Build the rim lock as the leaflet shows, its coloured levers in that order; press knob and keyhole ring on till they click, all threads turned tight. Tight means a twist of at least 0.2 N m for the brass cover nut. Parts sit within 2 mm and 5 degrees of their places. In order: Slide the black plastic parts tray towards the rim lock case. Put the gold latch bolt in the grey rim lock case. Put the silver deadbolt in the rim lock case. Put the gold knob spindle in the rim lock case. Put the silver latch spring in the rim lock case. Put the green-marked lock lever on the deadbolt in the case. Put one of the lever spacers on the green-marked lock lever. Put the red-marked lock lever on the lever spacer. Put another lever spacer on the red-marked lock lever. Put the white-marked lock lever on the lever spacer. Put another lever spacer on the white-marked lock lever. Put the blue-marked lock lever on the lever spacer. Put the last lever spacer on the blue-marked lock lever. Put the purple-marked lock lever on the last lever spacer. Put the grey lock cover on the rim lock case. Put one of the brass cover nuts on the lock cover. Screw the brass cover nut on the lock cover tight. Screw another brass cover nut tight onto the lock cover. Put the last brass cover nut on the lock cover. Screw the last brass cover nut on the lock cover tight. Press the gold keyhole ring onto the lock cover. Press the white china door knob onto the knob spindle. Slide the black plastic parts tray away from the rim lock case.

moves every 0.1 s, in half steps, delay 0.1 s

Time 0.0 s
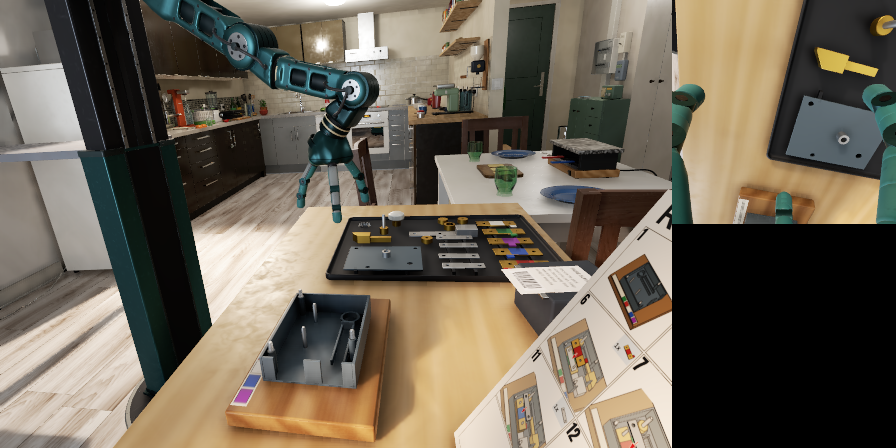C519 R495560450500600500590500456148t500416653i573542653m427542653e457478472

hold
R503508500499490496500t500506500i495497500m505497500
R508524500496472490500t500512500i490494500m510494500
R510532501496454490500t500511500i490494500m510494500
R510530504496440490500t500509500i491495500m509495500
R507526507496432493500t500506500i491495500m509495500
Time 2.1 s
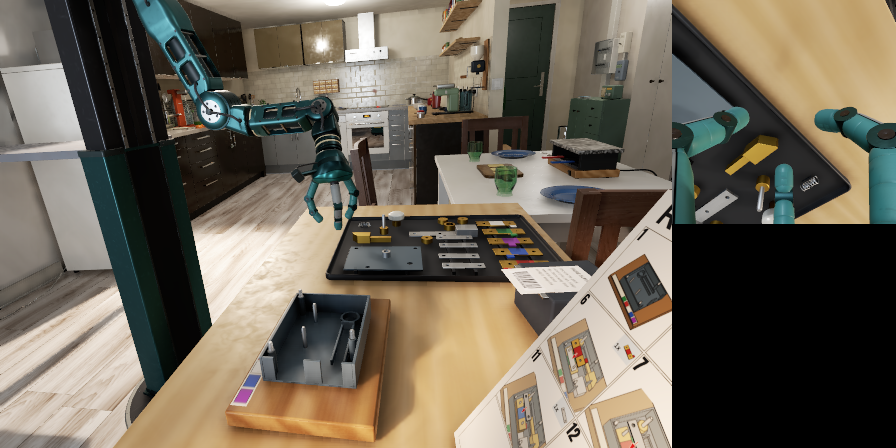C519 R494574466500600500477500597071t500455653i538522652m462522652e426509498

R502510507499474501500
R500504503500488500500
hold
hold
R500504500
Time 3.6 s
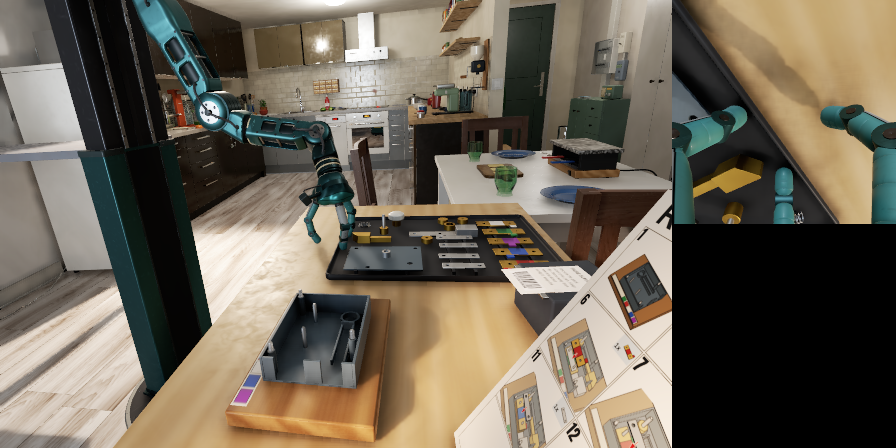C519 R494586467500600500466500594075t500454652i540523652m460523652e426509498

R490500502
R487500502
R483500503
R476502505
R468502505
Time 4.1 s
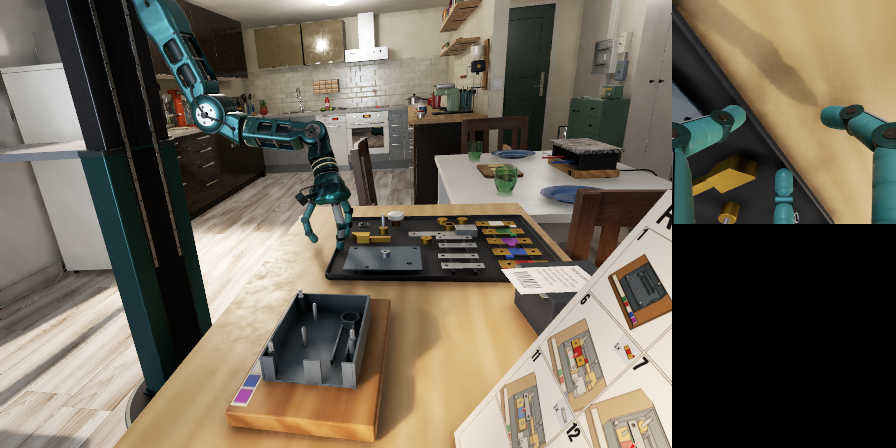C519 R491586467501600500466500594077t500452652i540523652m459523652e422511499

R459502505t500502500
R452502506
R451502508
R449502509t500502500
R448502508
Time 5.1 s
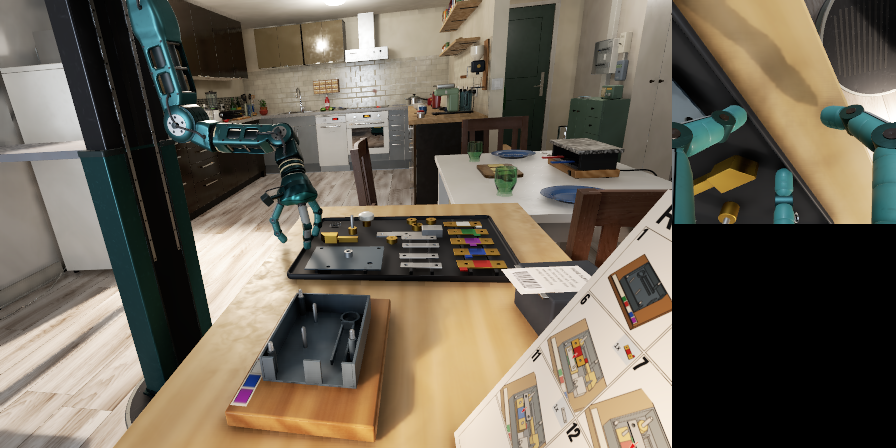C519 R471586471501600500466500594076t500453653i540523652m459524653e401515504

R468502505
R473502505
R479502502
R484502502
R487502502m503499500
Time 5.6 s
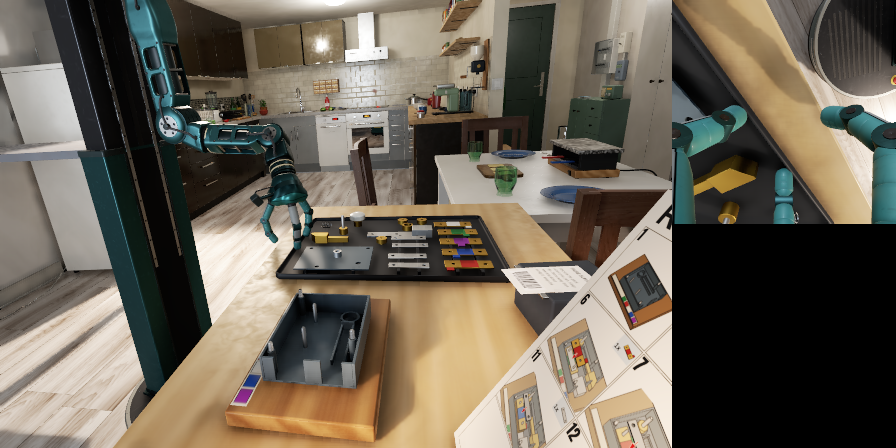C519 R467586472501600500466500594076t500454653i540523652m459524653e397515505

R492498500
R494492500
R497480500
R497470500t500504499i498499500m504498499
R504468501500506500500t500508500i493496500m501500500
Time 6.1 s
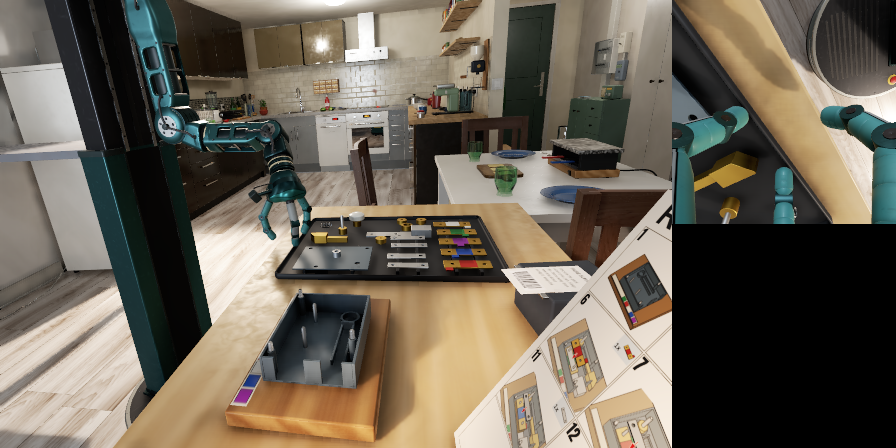C519 R466582472500600500466500594072t500456652i539523652m462522652e396515505

R511472500500514500500t500512500i490494500
R523478500500524500500t500511500i490494500
R531484499499532501500t500505498i492496498m510494498
R535490501501538501500t500518493i477486490m529483490
R535494501501542501500t500502500i497499500m503498500
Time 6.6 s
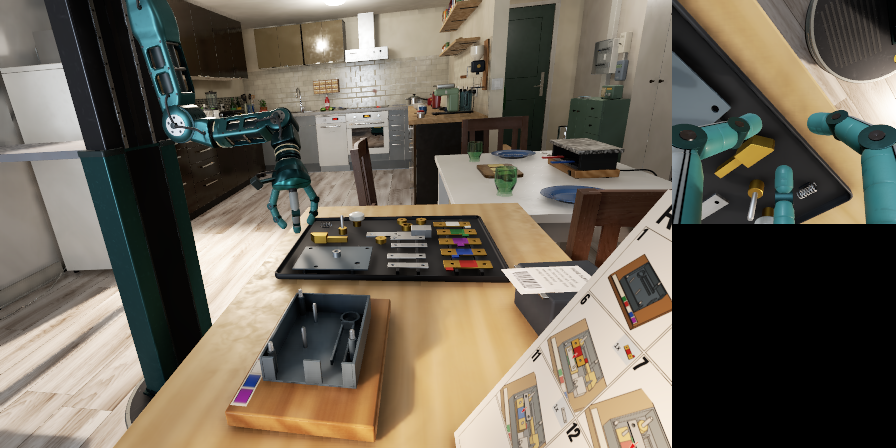C519 R472577472500600500489500599040t500472650i523513650m473516650e405515503

R535498501500544500500t500498503m498501503
R535500501500542500500t500495503i505503504m496502503
R533500501500536500500t500497501i504502502m501499501
R528498500500532500500
R521498501500524500500
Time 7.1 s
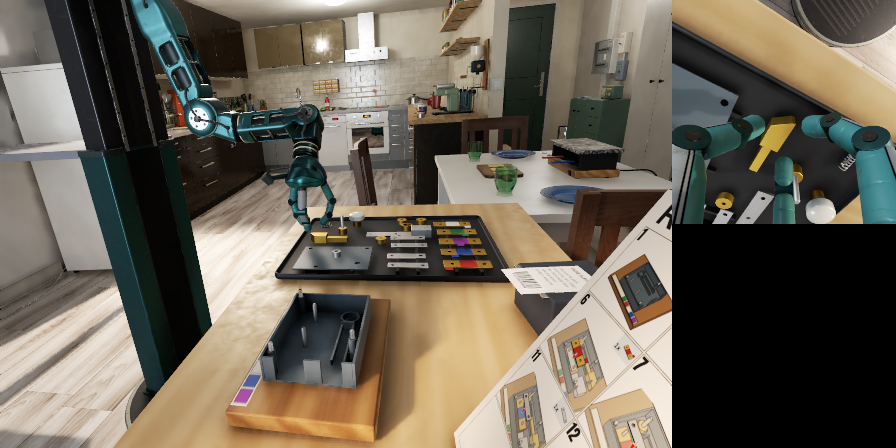C519 R481576472501600500525500597042t500470652i525514652m474515652e420511501

R514500500501516501500
R506500500501508501500
hold
R500500500
hold
R501504501
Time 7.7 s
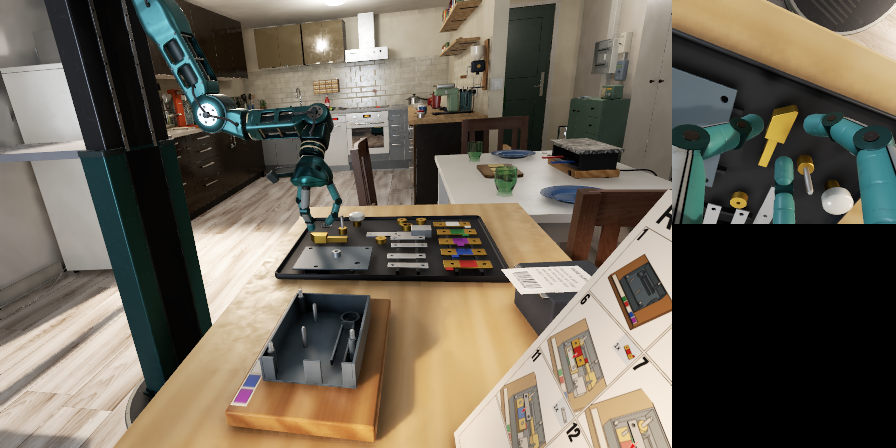C519 R483576472500600500532500595043t500470652i526515652m474515652e424510500

R508520500
R516536498
R513538498
R504532499499500499500
R500522500
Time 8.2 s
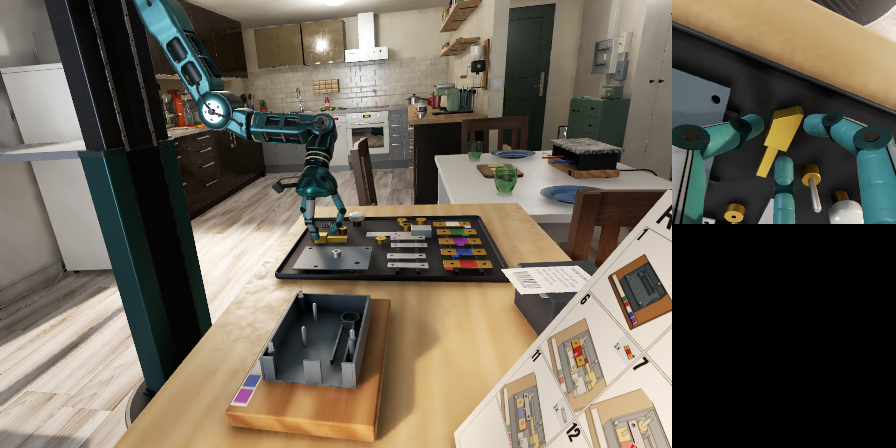C519 R485584472500600500532500595043t500470652i526515652m474515652e428509500

R499512501
R500506500
R500502500
hold
Rt500502500i498499500m502499500
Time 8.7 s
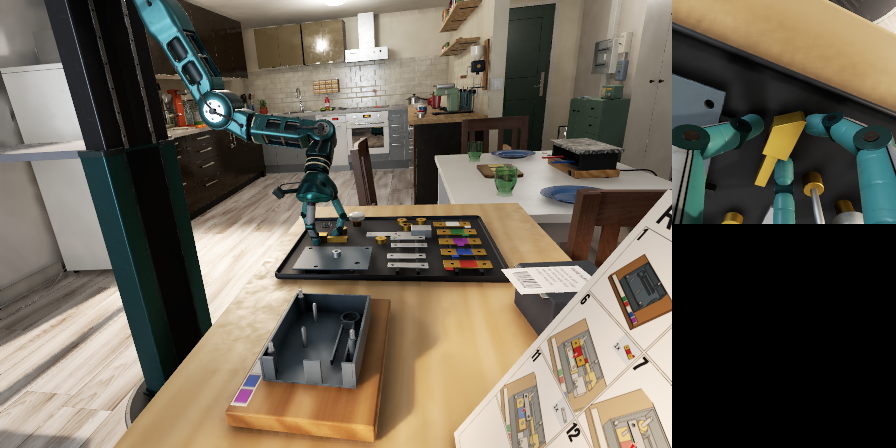C519 R485586472501600500532500595043t500470652i526515652m474515652e428508500

Rt500504500i496497500m504498500
Rt500504500
Rt500504500i496497500m504498500
Rt500504500i495497500m504498500
Rt500504500m504498500
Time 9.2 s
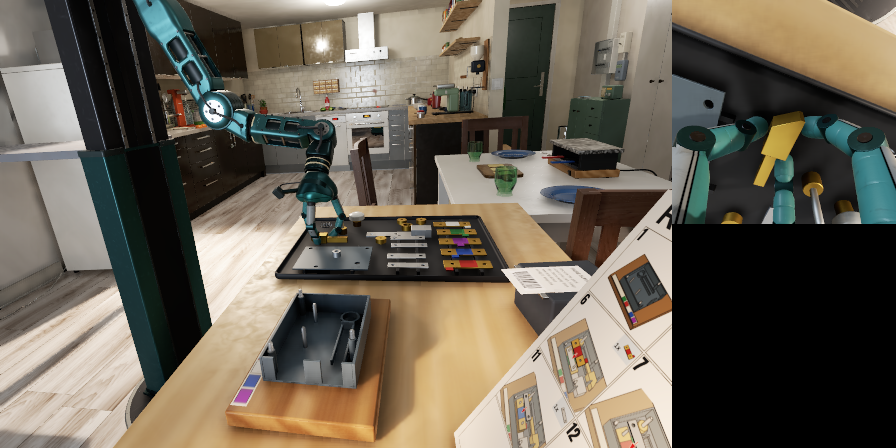C519 R485586472501600500532500595032t500476652i521512653m478513653e428508500

Rt500499500i499500500m505497500
Rt500502499i496497498m504498498
Rt500508497i489494495m510494495
Rt500513495i486492493m513493493
Rt500510496i491495496m509495496
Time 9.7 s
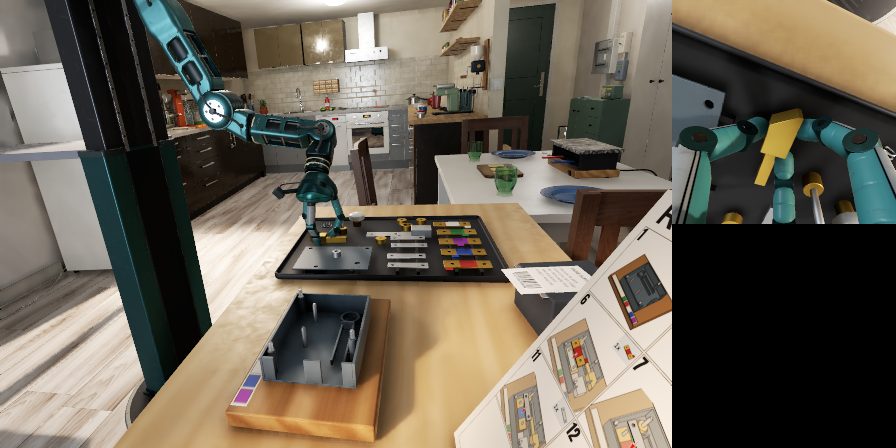C519 R485586472500600500532500595026t500476652i516509651m482511651e428508500

R500492500t500511496i493496497m508495496
R500484500m508495496
R500476500i493495496m508494496
R500468500t500512495i493495496m508494496
R500440500t500513495i492494496m509493496
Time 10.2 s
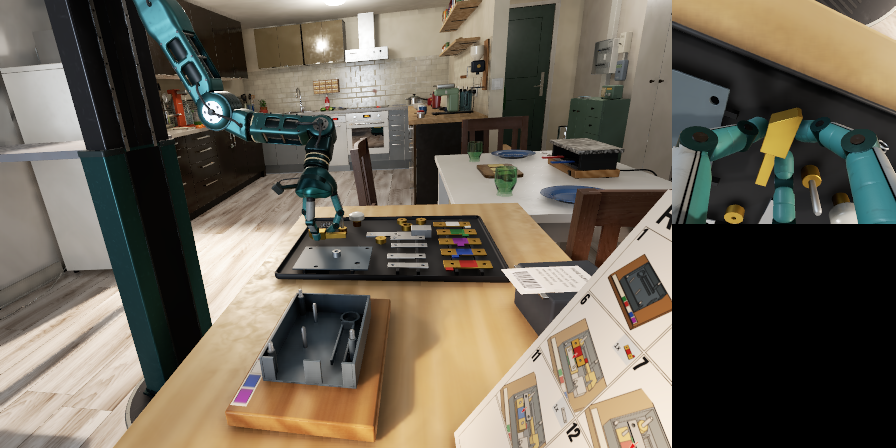C519 R485581472501600500532500595025t500476652i516509651m482510651e426509500

R500414500t500514494i491493495m510492494
R500402500t500515494i490492495m511491494
R500408500i490492495m511491494
R500442500i491492495m510491494
R500478500t500514494i491492495m510490494
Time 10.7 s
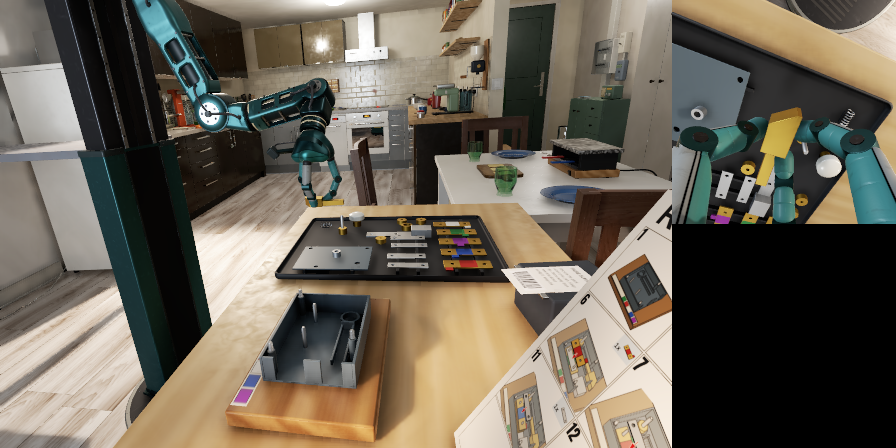C519 R485560472501600500532500595024t500476652i515509651m482510651e425510500

Ri491492495m510490494
Ri492491495m510490494
Ri492491495m509490494 B499500499
Rt500515493i492491495m509489494 B494500492
Ri492491495m509489494 B483500478
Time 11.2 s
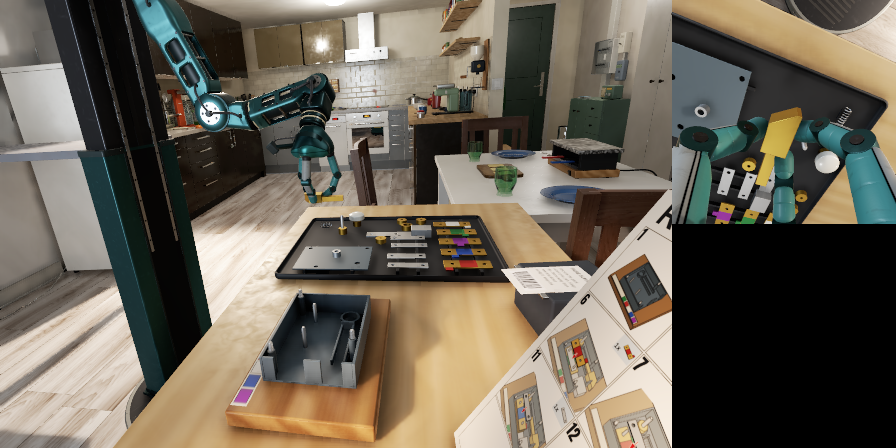C519 R484560471500600500533500594024t500476652i515509651m482510651e424510500

R497498500i493491495m509489494 B470501461
R492496500i493491495m509489494 B460502446
Ri493490495m508489494 B452503436
Ri493490495m508489494 B447503431
R499498501i493490495m508489494 B445504430
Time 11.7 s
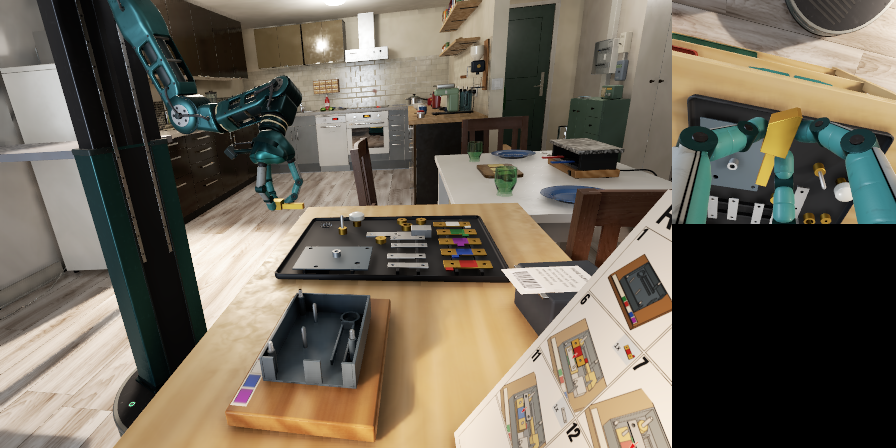C519 R454560462500600500551500586024t500476652i515509651m483510651e402510502

Ri494490496m508489495 B447503431
Ri494490496m508489495 B451503437
Ri494490496m508488495 B458502446
Ri494490496m508488495 B468502458
Ri494490496m507488495 B480501475
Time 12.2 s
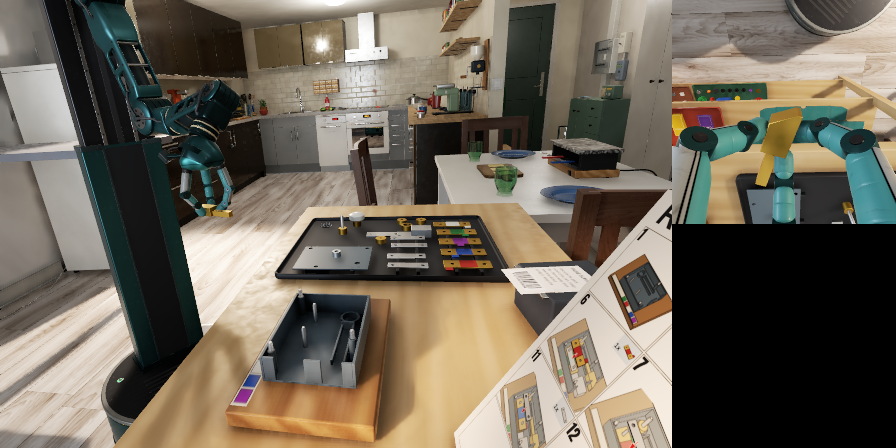C519 R418559459501600500569500572025t500476652i515509651m482510651e378510509

R506500497i495490495m507488494 B493501491
R508502497500500503500i495490495m507488494 B506500499
Ri495490496m507488495 B518500499
Ri495490497m507488495 B529500496
Ri496490497m506488495 B539500494
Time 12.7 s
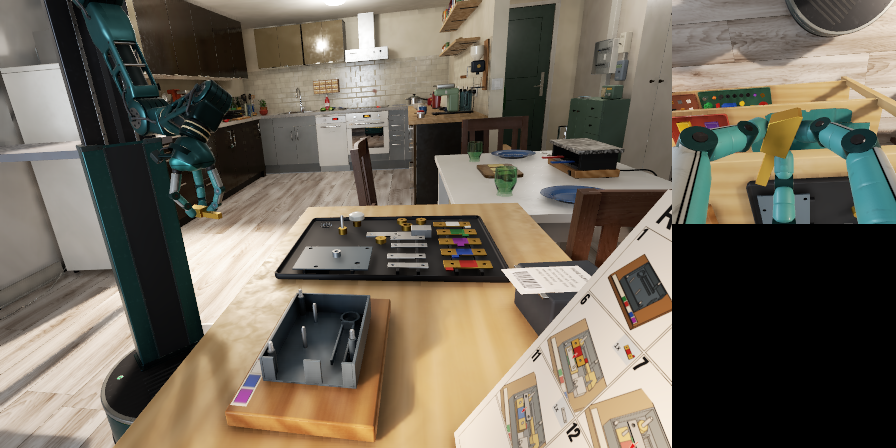C519 R422559455500600499570501572025t500476652i516509651m482510651e381509505

Ri496490496m506488495 B548500492
Rt500515493i496490496m506488495 B555500491
Ri496490496m506488495 B561500490
Ri496490497m506488495 B565499490
Ri496490497m506488495 B568499490
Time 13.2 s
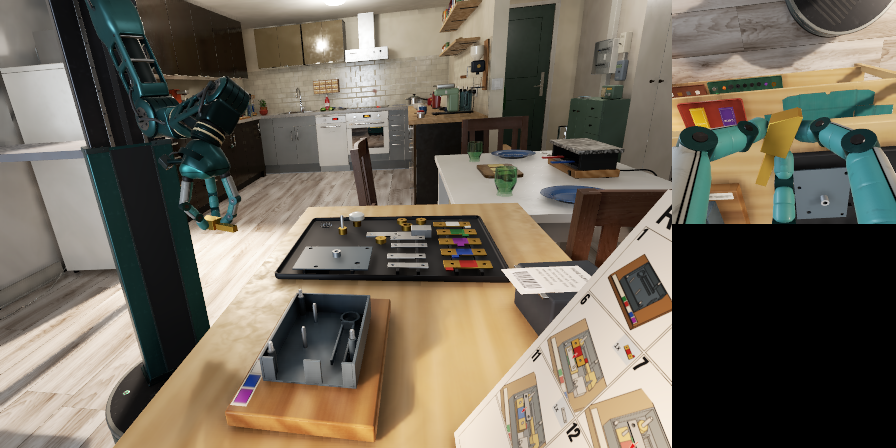C519 R438560428500600499572501570025t500476652i516509651m482510651e398509480

Ri496490497m506488495 B568499492
Ri495490496m506488495 B565500493
Ri495490496m506488495 B561500493
Ri496490496m506488495 B556500492
Ri496490496m506488495 B549500492
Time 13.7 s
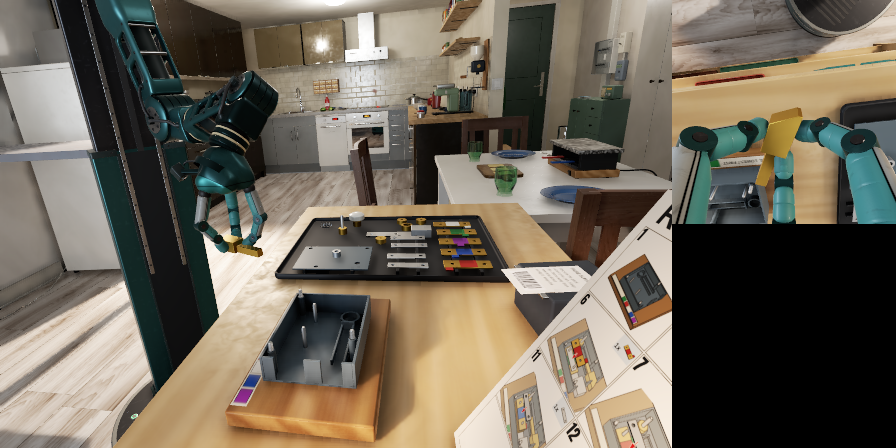C519 R456560399499600500574501568025t500476652i516509651m482510651e417509452

Ri496490496m506488495 B539500494
Ri496490497m506488495 B528500496
Ri496490497m506488495 B518500498
Rt500516493i496490497m506488495
Ri496490496m506488495
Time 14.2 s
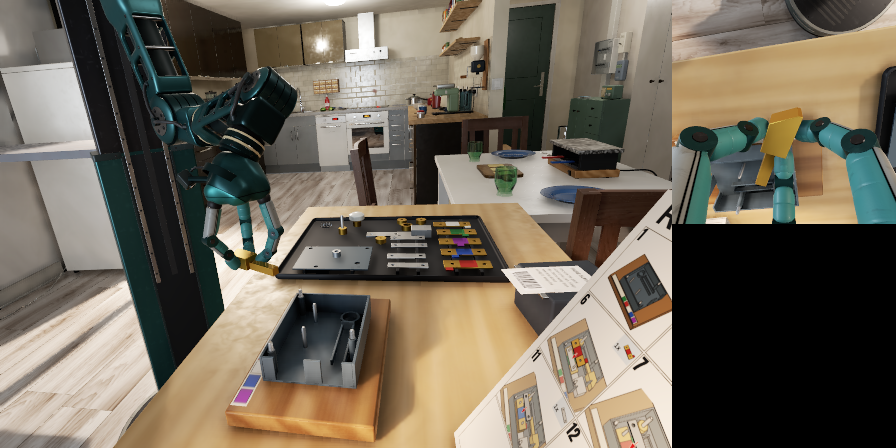C519 R462560386499600500575501566025t500476652i516509651m482510651e425509440

Ri496490496m506488495
Ri496490496m506488495
Ri496490497m506488495
Ri496490497m506488495
Ri496490497m506488495
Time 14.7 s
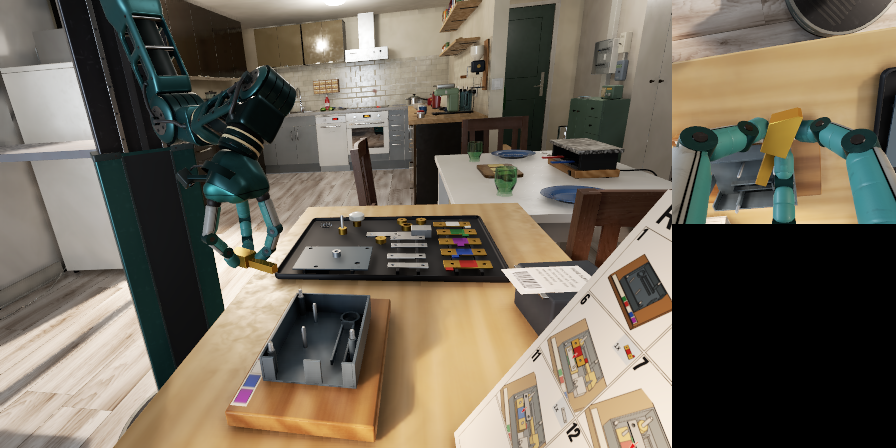C519 R462560387500600500575501567025t500476652i516509651m482510651e424509441

Ri496490496m506488495
Ri496490496m506488495
Ri496490496m506488495
Ri496490497m506488495
R503500491499510496500i496490497m506488495
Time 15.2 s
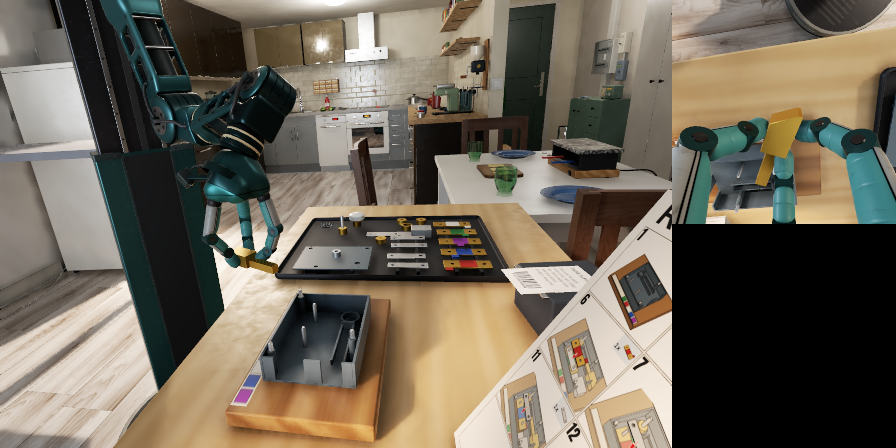C519 R462560387500600500575501567025t500476652i516509651m482510651e425509441

R504500482498524487500i496490497m506488495
R508500469497540480500i496490496m506488495
R509500459495552473500i496490496m506488495
R513500452495560470500i496490496m506488495
R515500450497564472500i496490497m506488495
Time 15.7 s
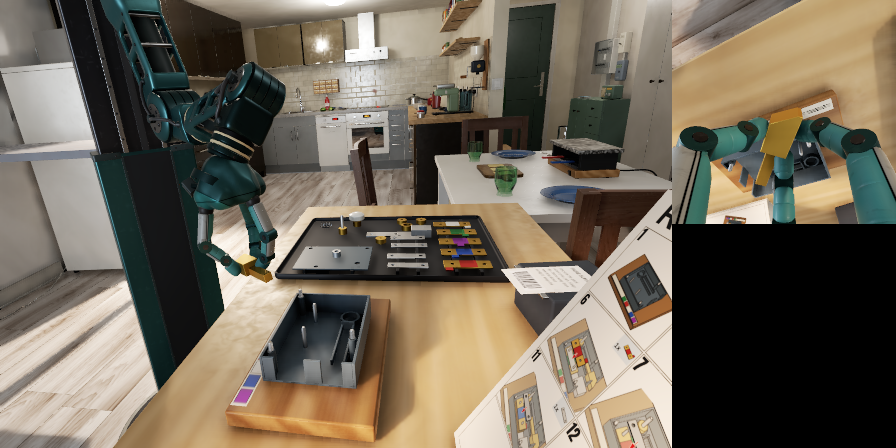C519 R465560378517598493593486534025t500476652i516509651m482510651e425508435

R517496447497564472500i496490497m506488495
R516496449495564473500i496490497m506488495
R518494450497566475500i496490496m506488495
R518492453500566475500i496490496m506488495
R519488454501566476500i496490496m506488495
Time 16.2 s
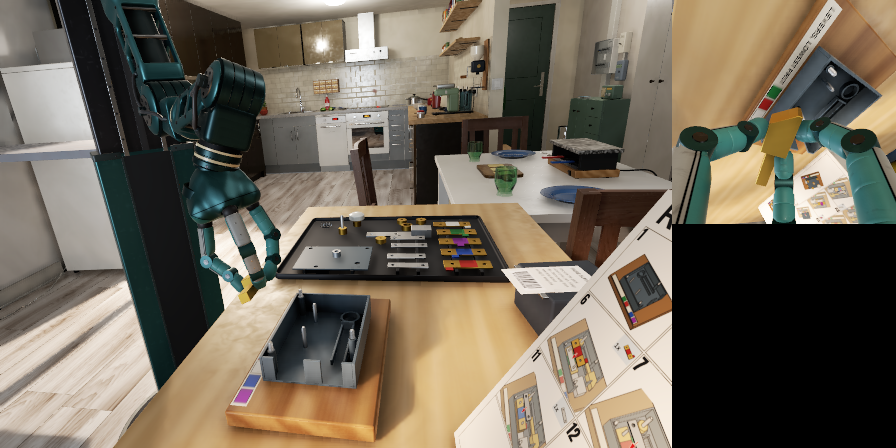C519 R470559364531592475590463477025t500476652i516509651m482510651e427503426

R518488456501568479500i496490497m506488495
R518486462502568480500i496490497m506488495
R518484464505568480500i496490497m506488495
R519480469508568483500i496490496m506488495
R516478471510568484500i496490496m506488495
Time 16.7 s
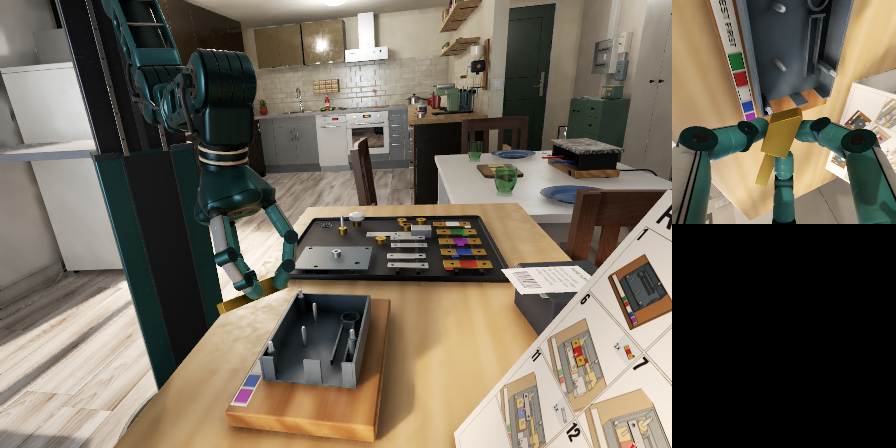C519 R475556353527588460552452429025t500476652i516509651m482510651e430498418

R517478474510566484500i496490496m506488495
R515478476510568484500i496490497m506488495
R517478477512568484500i496490497m506488495
R517476480512568484500i496490497m506488495
R517474483512568484500i496490496m506488495
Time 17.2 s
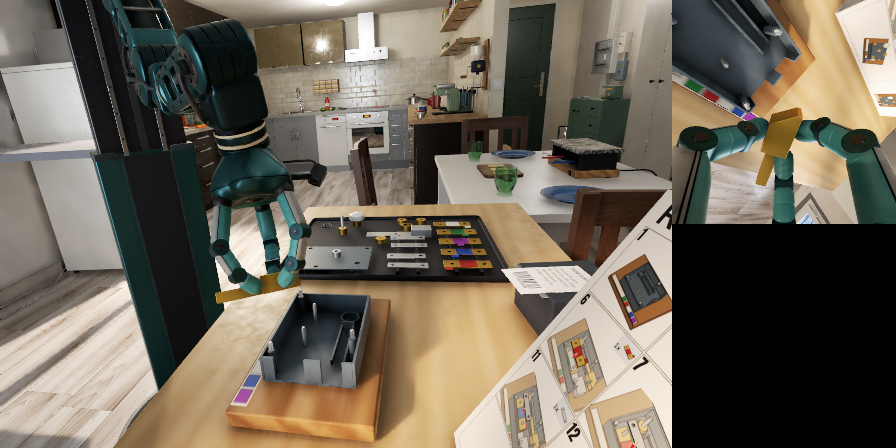C519 R479550347512589456493457410025t500476652i516509651m482510651e434491411

R515474484512568484500i496490496m506488495
R514474486514566486500i496490496m506488495
R515474487514566486500i496490497m506488495
R514476488514568486500i496490497m506488495
R513476487514568486500i496490497m506488495
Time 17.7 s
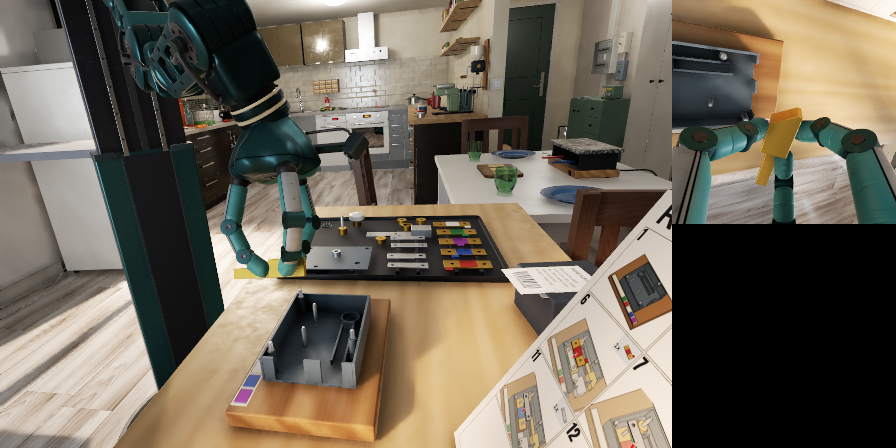C519 R483544343499594465435472429025t500476652i516509651m482510651e436485406

R511476488514568486500i496490496m506488495
R513474490515568484500i496490496m506488495
R511478491515566484500i496490496m506488495
R511478491515566484500i496490497m506488495
R510480493514566486500i496490497m506488495
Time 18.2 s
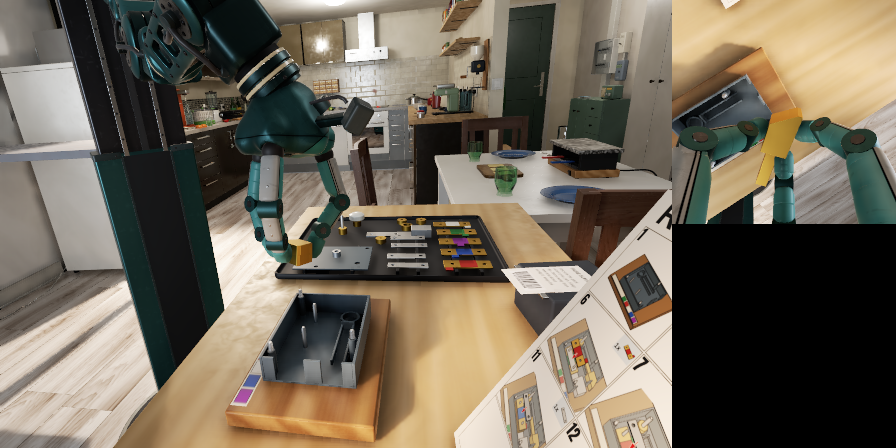C519 R486538341495598481403491479025t500476652i516509651m482510651e436482404

R510480493514566486500i496490497m506488495
R508484494514562486500i496490496m506488495
R507486493513554487500i496490496m506488495
R504490496511544488500i496490496m506488495
R503492497508536491500i496490497m506488495
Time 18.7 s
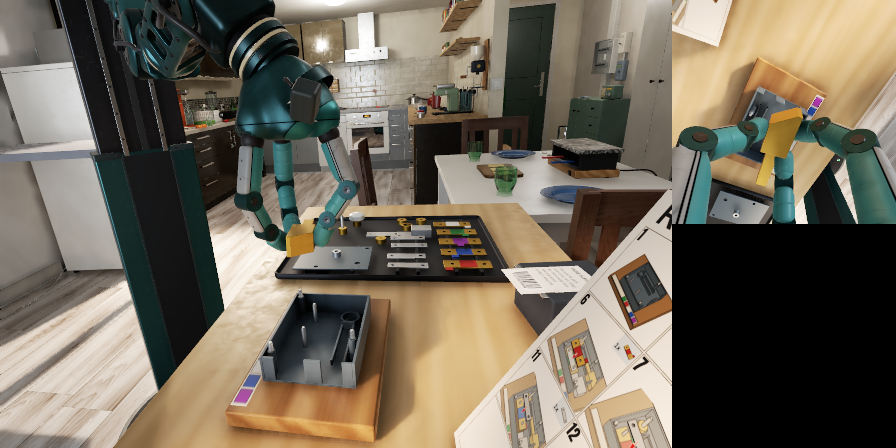C519 R488534339501600496405502530025t500476652i516509651m482510651e436482403

R501494499506524494500i496490497m506488495
Ri496490497m506488495
Ri496490496m506488495
Ri496490496m506488495
Ri496490496m506488495
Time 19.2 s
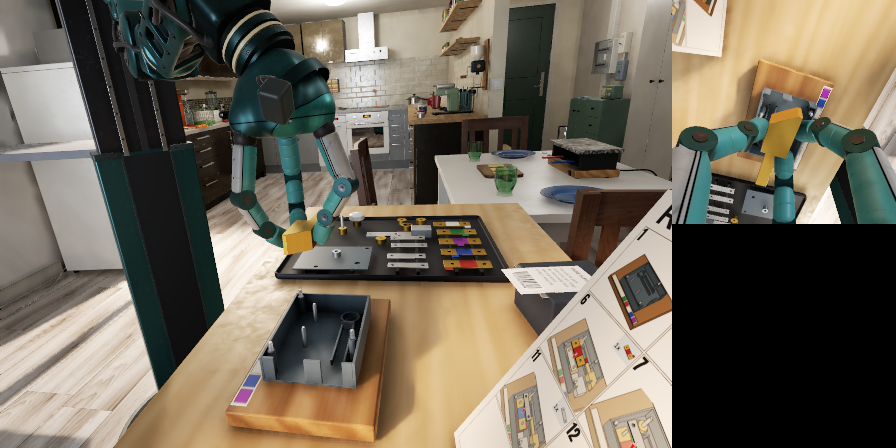C519 R489534339503600498409503540025t500476652i516509651m482510651e436482404

R500502500i496490497m506488495
R500512500i496490497m506488495e499516501
R500526500i496490497m506488495e499530501
R499538501i496490496m506488495e499542501
R500546500i496490496m506488495e499544501
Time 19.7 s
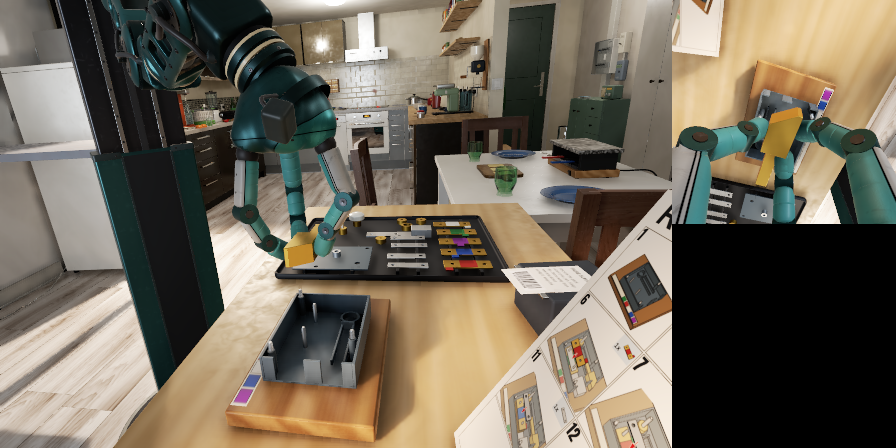C519 R489541339503600498409503540025t500476652i516509651m482510651e436488404

R500554500i496490496m506488495e499546501
R500552500i496490497m506488495e500544500
R500544500i496490497m506488495e500544500
R500540500i496490497m506488495e500544500
R500542500i496490496m506488495e499546501
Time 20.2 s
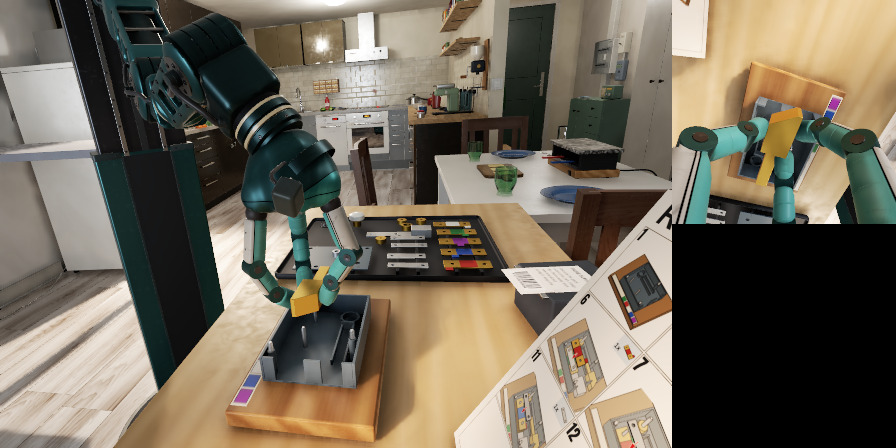C519 R489553339503600498409503540025t500476652i516509651m482510651e436500404

R499542501i496490496m506488495e499546501
R499542501i496490496m506488495e499544501
R500540500i496490496m506488495e500542500
R500540500i496490497m506488495e500544500
R500542500i496490497m506488495e500546500
